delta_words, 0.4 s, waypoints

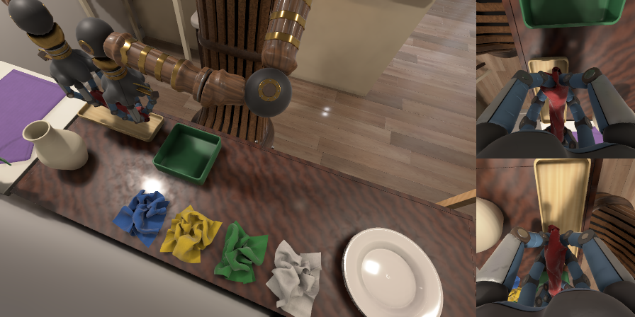R -489 614 562, 5 100 -2, 93 -3 37, 16, tips 0 -18 175, 13 1 174, 2 18 176, -18 0 176. L -328 615 495, -3 100 2, 36 3 -93, 25, tips 0 19 176, 14 0 173, 5 -26 179, -26 4 179. Base. Camera 745, 2 88 47, 100 -2 0

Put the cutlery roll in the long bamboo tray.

R left 43 down 19 away 16 tipaway 0 close 15t500503498i495499497m498491495r509500495 L left 41 down 17 away 16 tipaway 0 close 15t500498499i496500498m496517492r516496492 B500500500
